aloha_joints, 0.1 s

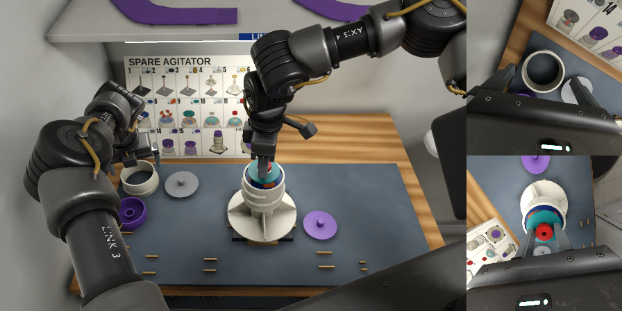R joints 117 -1 -115 90 -64 27 121, 516 -12 210, 0 0 -100, -87 49 0, 38. L joints 97 15 -128 51 -52 18 -50, 738 263 86, 26 -2 -97, -9 -100 0, 110. Torso joints 696. Base. Camera 27 221 814, 65 -22 -73, -34 -94 -2
[1.694, 0.259, -2.228, 0.896, -0.906, 0.315, -0.875, 1.00, 2.046, -0.022, -2.007, 1.568, -1.125, 0.477, 2.110, 0.35, 0.696, 0.000, 0.000, 0.000]

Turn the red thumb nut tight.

[1.693, 0.258, -2.229, 0.893, -0.905, 0.315, -0.876, 1.00, 2.085, -0.039, -2.075, 1.579, -1.041, 0.511, 1.594, 0.35, 0.697, 0.000, 0.000, 0.000]
